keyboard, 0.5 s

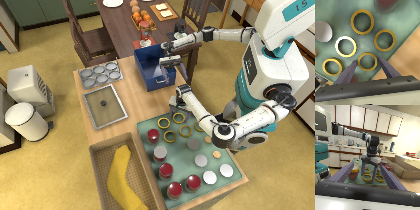R 116 885 799, 24 8 -97, -97 0 -24, 104. L 134 1045 638, 0 100 0, -92 0 40, 86. Base. Camera 1068, 0 82 57, 100 0 0

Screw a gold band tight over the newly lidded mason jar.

L> f3 x19
